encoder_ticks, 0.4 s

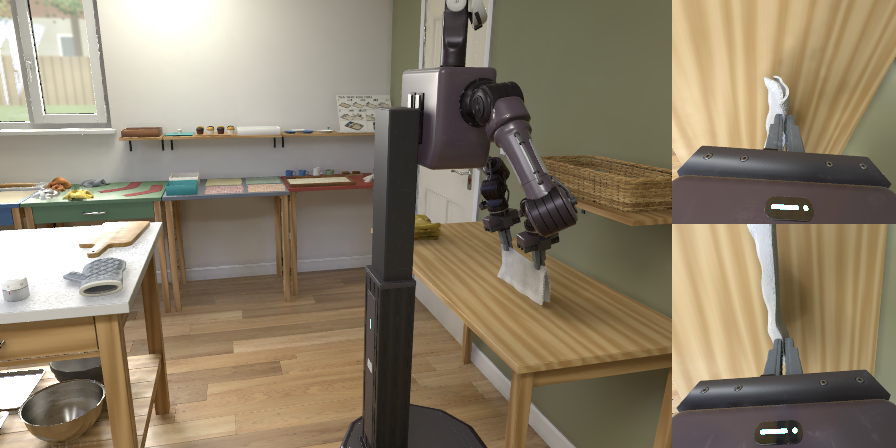R joints 7 43 -49 118 -52 -60 23, 335 -100 146, 27 14 -95, 96 -5 27, 4. L joints 48 44 -94 117 -50 -51 51, 337 81 147, 27 -14 -95, 96 2 27, 4. Torso joints 932. Base. Camera -589 -1359 676, 21 94 -27, 98 -22 0
2130,2535,1492,3391,1460,1360,2306,4,2600,2549,984,3376,1481,1472,2628,4,932,0,0,2048

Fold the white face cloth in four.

2130,2537,1490,3392,1466,1359,2303,0,2600,2549,983,3377,1484,1470,2626,0,932,0,0,2048
